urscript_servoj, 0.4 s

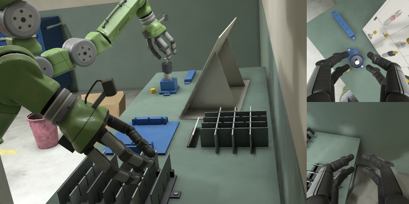R joints 23 -20 85 63 59 -107 96, 599 -303 167, 69 16 -71, 23 -97 0, 17, tips 18 -16 146, 18 17 146, -18 17 146, -18 -17 146. L joints 52 4 82 39 51 -129 138, 435 616 158, 29 25 -92, 77 -63 7, 44, tips 18 30 147, 18 -30 147, -18 -29 147, -18 30 146. Torso joints 641. Base. Camera 798 -843 469, -27 91 -32, 96 25 -12
servoj([0.4030, -0.3518, 1.4786, 1.0943, 1.0293, -1.8726, 1.6743]) # right
rq_move(220) # right
set_thumb([0.018, -0.016, 0.146]) # right
set_index([0.018, 0.017, 0.146]) # right
set_middle([-0.018, 0.017, 0.146]) # right
set_ring([-0.018, -0.017, 0.146]) # right
servoj([0.8997, 0.0742, 1.4275, 0.6859, 0.8831, -2.2583, 2.4158]) # left
rq_move(167) # left
set_thumb([0.018, 0.030, 0.147]) # left
set_index([0.018, -0.030, 0.147]) # left
set_middle([-0.018, -0.029, 0.147]) # left
set_ring([-0.018, 0.030, 0.146]) # left
set_torso([0.641])
set_base([0.000, 0.000, 0.0000])

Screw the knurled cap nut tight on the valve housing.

set_thumb([0.018, -0.017, 0.146]) # right
servoj([0.8753, 0.3774, 1.3589, 0.2984, 0.9493, -2.4348, 2.6896]) # left
rq_move(166) # left
set_middle([-0.018, -0.030, 0.146]) # left
set_base([0.000, 0.000, -0.0003])
